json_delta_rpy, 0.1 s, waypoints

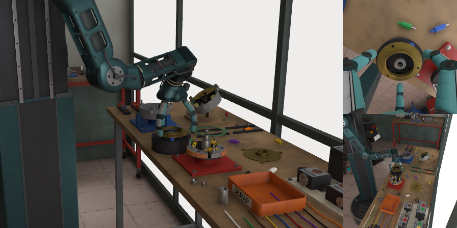R 49 407 74, 0 0 -100, 96 -26 0, 117, tips 0 -67 152, 57 33 153, -58 33 153. Base. Camera 1032 -524 480, -70 66 -26, 68 73 2

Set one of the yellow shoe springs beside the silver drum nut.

{"arm": {"position": {"x": 0.0, "y": 0.1, "z": 9.9}, "rotation": {"roll": 0.1, "pitch": 0.0, "yaw": -0.5}, "index": {"index_x": 0.9, "index_y": 0.3, "index_z": -0.1}, "middle": {"middle_x": -0.6, "middle_y": 0.6, "middle_z": 0.1}}, "base": {"forward": 0.4, "left": 0.0, "turn_left": 0.0}}
